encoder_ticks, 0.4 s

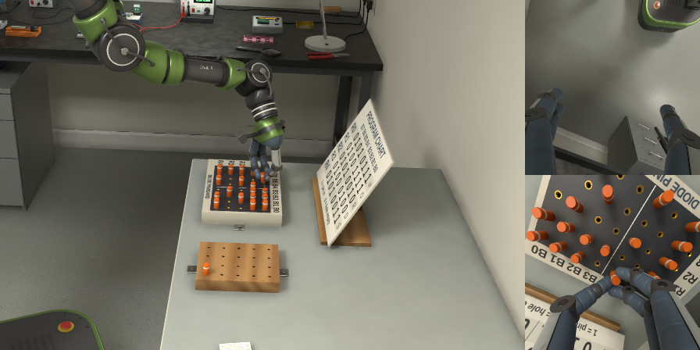R joints -2 23 53 -41 -73 -88, 602 -269 64, 0 0 -100, -21 98 0, 0, tips 0 -7 143, 12 12 146, -12 0 142. L joints 41 33 51 -27 -113 -45, 442 594 138, 0 0 -100, -100 0 0, 126, tips 0 75 145, 12 -74 147, -12 -74 147. Torso joints 845. Base. Camera -85 -1659 895, 39 79 -47, 91 -41 5
2023,2311,2651,1576,1216,1045,0,0,-7,143,12,12,146,-12,0,142,2513,2418,2623,1739,762,1538,126,0,75,145,12,-74,147,-12,-74,147,845,0,0,2048

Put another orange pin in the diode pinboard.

2028,2345,2553,1562,1266,1085,0,0,6,137,12,-9,136,-12,-6,139,2511,2420,2620,1740,762,1540,126,0,75,145,12,-74,147,-12,-74,147,845,0,0,2048
